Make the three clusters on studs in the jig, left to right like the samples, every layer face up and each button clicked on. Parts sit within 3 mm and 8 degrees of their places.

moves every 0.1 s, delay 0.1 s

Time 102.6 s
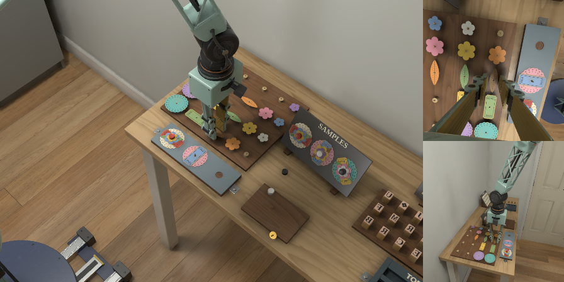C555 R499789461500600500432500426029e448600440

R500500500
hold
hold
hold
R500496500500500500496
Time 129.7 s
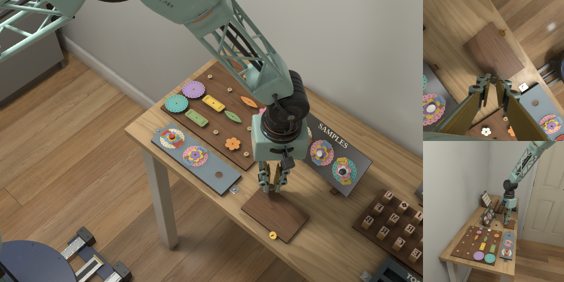C555 R534784413500600500400500496015e462607404

R468499518500510501500
R459500523500512501500
R452499527500514500500
R452500528500514501500
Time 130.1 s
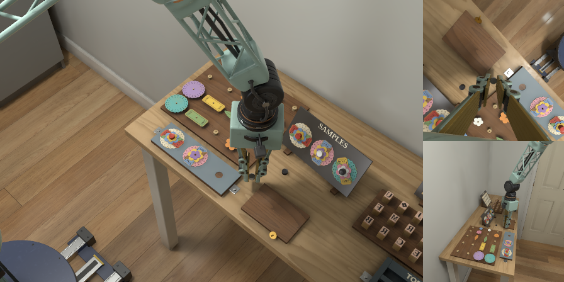C555 R520783421501600500401501511015e457600409

R452500527500514502500
R452500527501514503500
R453501526501514502500
R456502524501513502500
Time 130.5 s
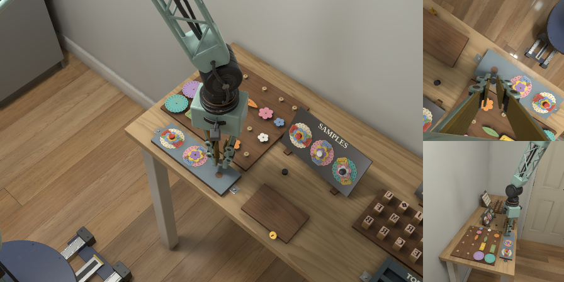C555 R500783433502600500405502532015e450592419

R464503520500510502500
R473504515500508502500
R484504509501505502500
R493502504
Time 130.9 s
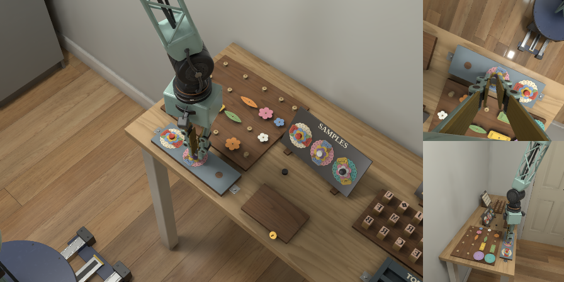C555 R485784440501600499411501545015e445589427

R498501501
hold
hold
hold
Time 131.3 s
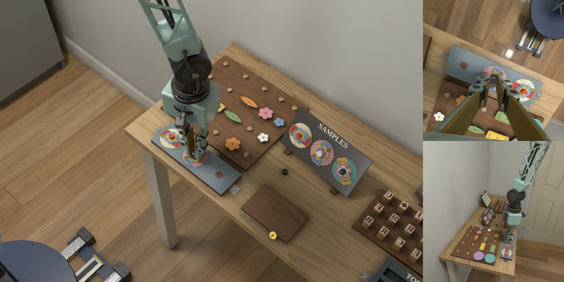C555 R484785441500600500411500545015e445590428

R500501500
R500503500
R500505501
R500505501
R500504500
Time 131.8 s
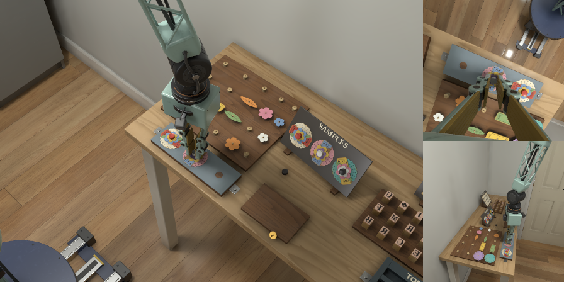C555 R484786441500600500411500545015e445590428

hold
hold
hold
R500500500500501500510
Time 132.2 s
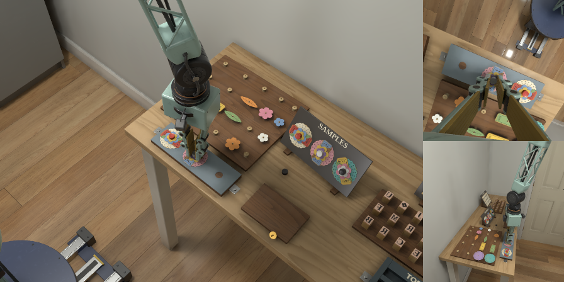C555 R484787441500600500411500545015e446591428

R500500500500501500507
hold
hold
hold
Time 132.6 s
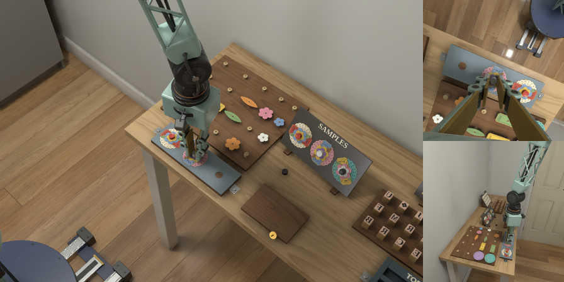C555 R484787441500600500411500546023e446591428

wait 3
R500498500
R500496500
R500494500
R500494500
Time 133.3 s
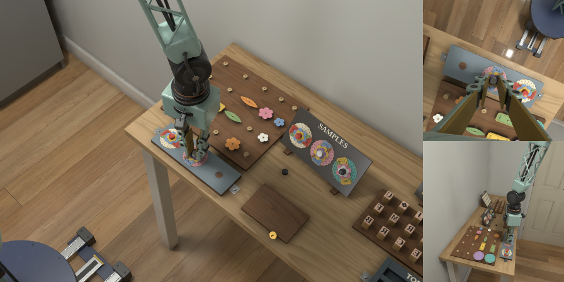C555 R484786441500600500411500546023e446591428

R500496500
hold
hold
R500500500500500500477
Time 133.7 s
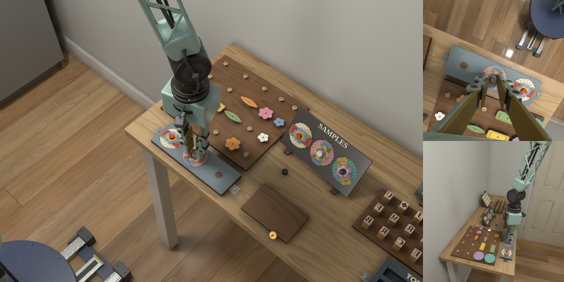C555 R484784441500600500411500546023e445589428

hold
hold
hold
hold
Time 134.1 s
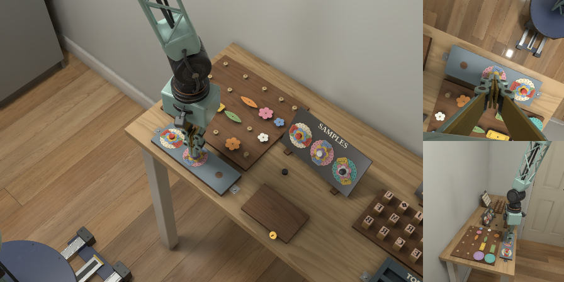C555 R484784441500600500411500546000e445589428

hold
R500501500
R500502500
R500505500
R500508500
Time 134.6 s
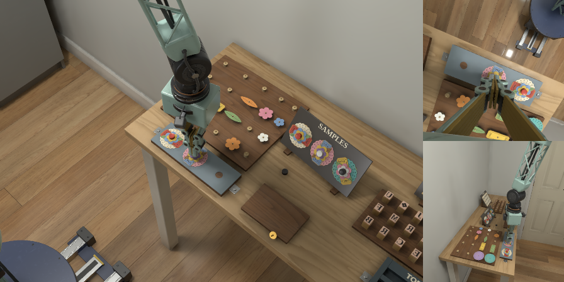C555 R484785441500600500411500546000e445590428

R500510500
R500510500
R500511500
R500512500
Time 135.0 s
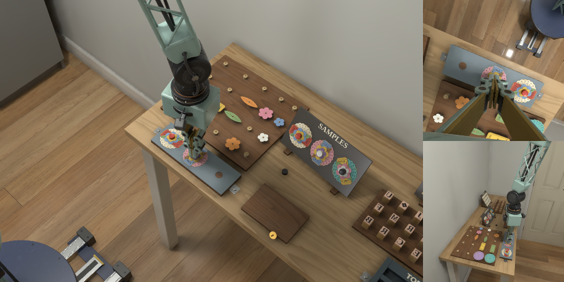C555 R484786441500600501411500546000e446591428

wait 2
R500507500
R500502500
R501495499
R502488498500500500521
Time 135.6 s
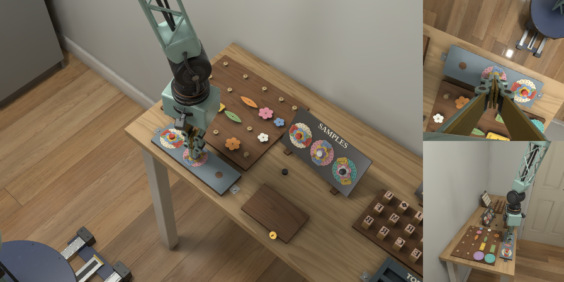C555 R484786441500600500411500546000e446591428

R507487491502501499500
R514492483505502499500
R522498474507503499500
R526499469509504498500
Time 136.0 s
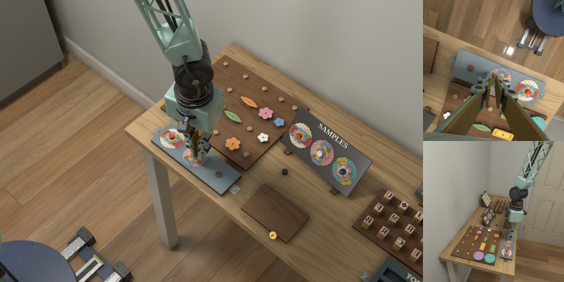C555 R488782436501600505412499548016e445588423

R528499467510505497500
R529499465510505497500
R527499466510505497500
R525500467510505495500
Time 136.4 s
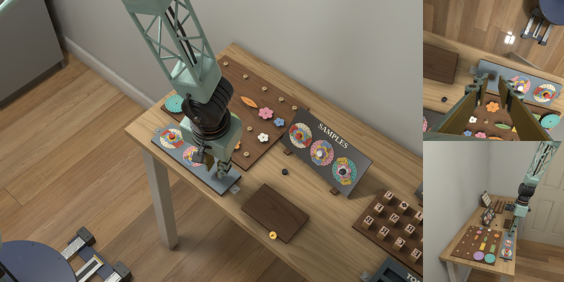C555 R500782422505598518415495553027e450589405

R525500468509505494500
R526500469509505493500
R527500467510505492500
R527500465511505491500
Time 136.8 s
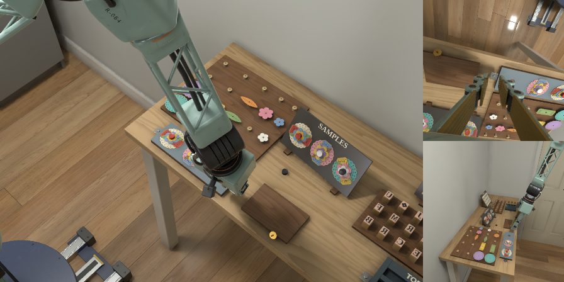C555 R510782409514594530419493558027e453592387

R528500463512505489500
R530501461513506487500
R530502460514506485500
R528503462514505484500
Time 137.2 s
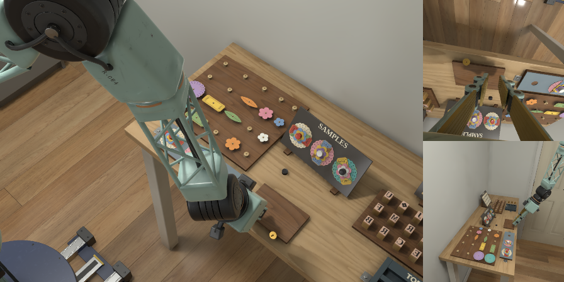C555 R522782393530585544423495563027e456599367

R524504468511504485500
R518505475509503487500
R510505486506502491500
R505503493504502495500
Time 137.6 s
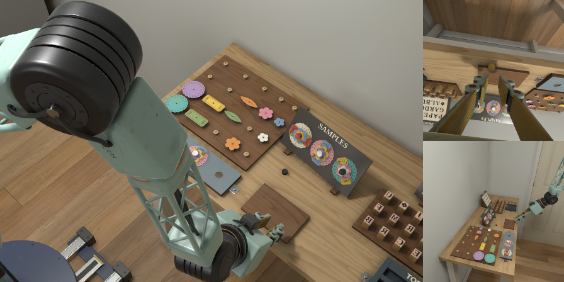C555 R532784381546571553425499566027e459610347

hold
R500500500
hold
hold
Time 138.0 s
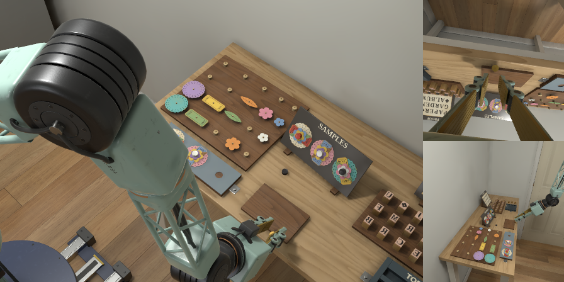C555 R532784380549568554426500567027e460613344

hold
R500501501499500500488
R500503501498500501500
R500507501497500502500
R500510501497500503500
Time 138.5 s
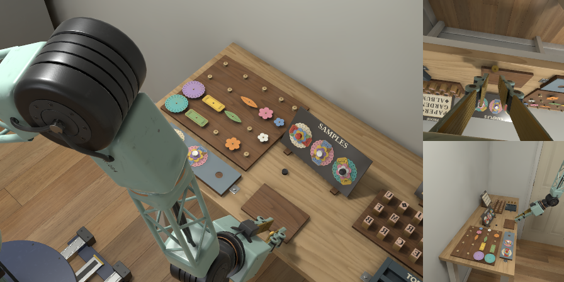C555 R532785380549569554426500567022e460613344

R500512501
R501510500
R500508500
R500505500
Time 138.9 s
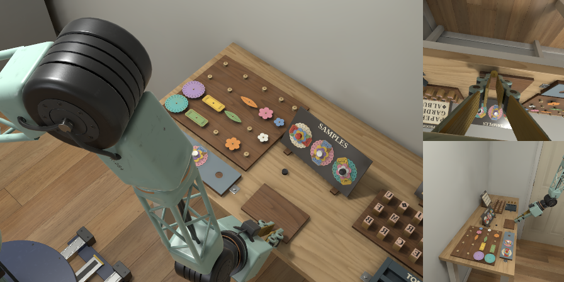C555 R532789380547572552426500567015e461615346

hold
hold
R500500500500500500485
hold
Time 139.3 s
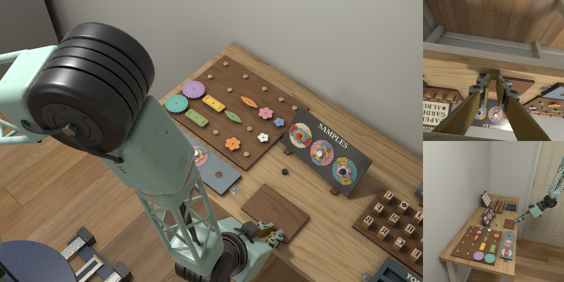C555 R532790380547572552426500567015e462616345

hold
hold
hold
hold
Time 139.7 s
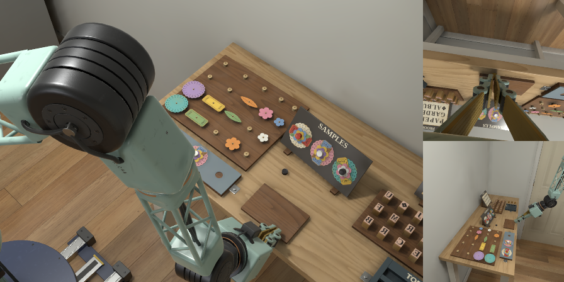C555 R532791380547572552426500567002e462616345

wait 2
R500495500
R500490500
R499485500
R498484502500500502500
R494488509500498507500
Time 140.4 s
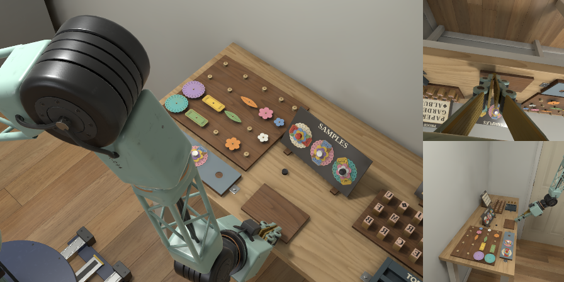C555 R532787380547571552426500567002e460613346

R489493516499497512500
R485498522497495515500
R481499525496494517500
R479499528494493517500
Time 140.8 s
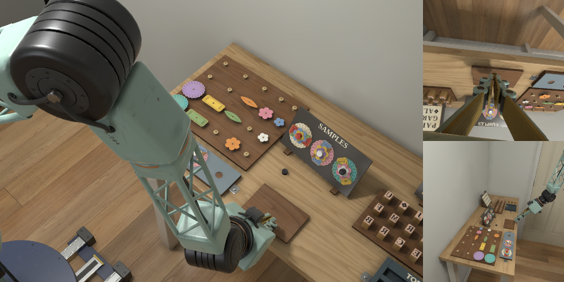C555 R528783386535578552424491565002e459607352

R476500532492491516500
R472500535489489515500
R470500538486489513500
R469501538483489511500
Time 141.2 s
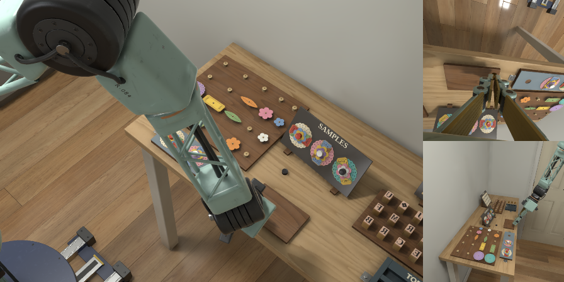C555 R518783399511588546420480557003e459602367

R471502537481489507500
R474502534481490504500
R477503529482492501500
R481504523483495499500
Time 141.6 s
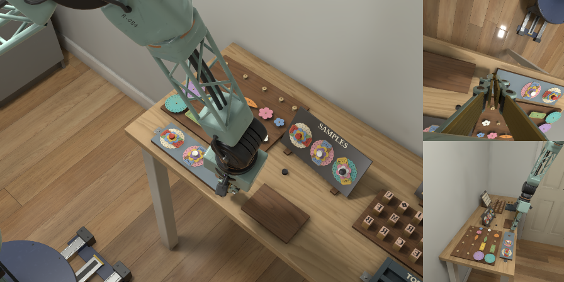C555 R506784413497597524415485550003e456596391

R484503519485496498500
R488503514488497498500
R493503509492498498500
R497502505496499499500
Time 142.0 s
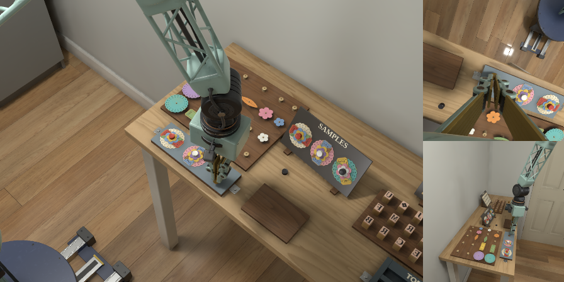C555 R500785421499600504411497546003e452593410

hold
R499500500
hold
hold
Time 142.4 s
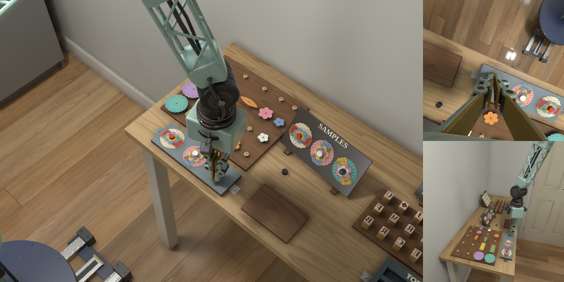C555 R499785423500600500411500546003e451593413

hold
hold
R502500503
R504500507
R506500512
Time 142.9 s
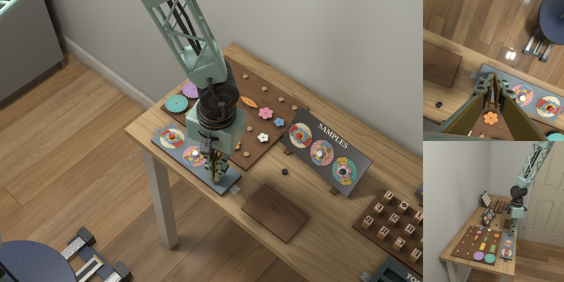C555 R499785423500600500411500546003e451593413

R507501514
R506504511
R503507506
R501508502
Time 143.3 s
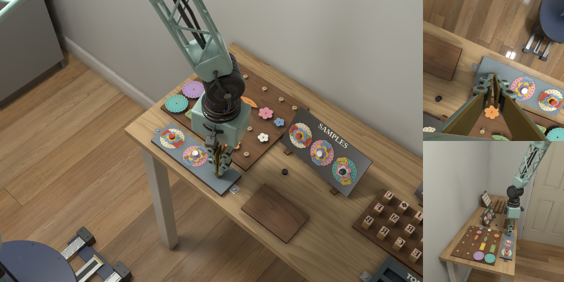C555 R502786428499600500411499546003e452595417

R500507500
R500505499
R500503500
R500501500
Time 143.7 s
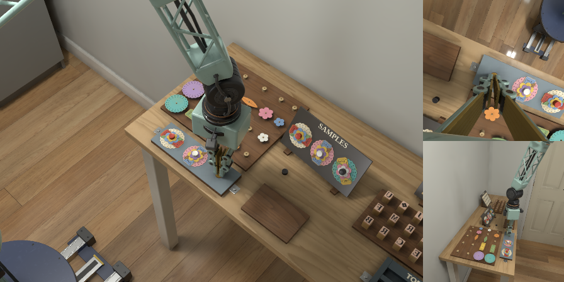C555 R502789428500600500411500546003e454597417

hold
hold
R500500500500500500517
hold
hold
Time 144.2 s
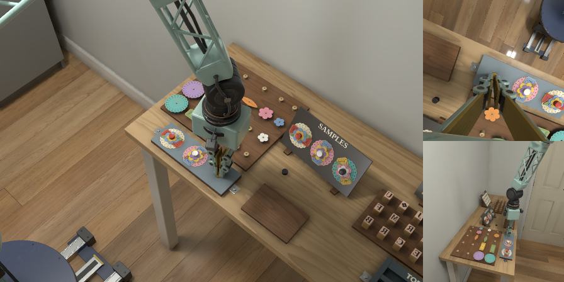C555 R502789428500600500411500546003e454597417

hold
hold
hold
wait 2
R500496500
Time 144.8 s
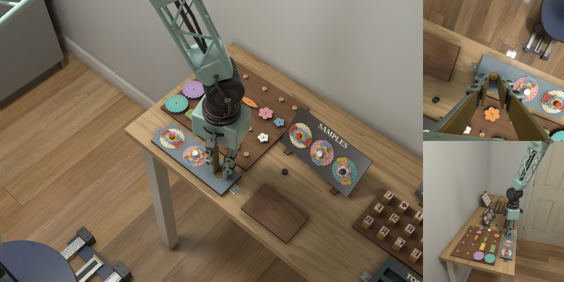C555 R502789428500600500411500546023e454597417

R500491500
R499485501
R499484503500500500540
R495488510500498500540
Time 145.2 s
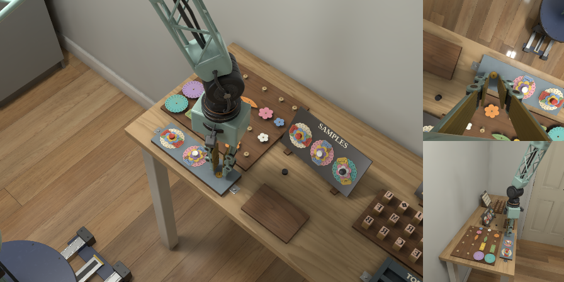C555 R502785428500600500411500546023e452595417

R489495520500495500540
R482499533500492500540
R478499542499490500540
R476499546500488500530
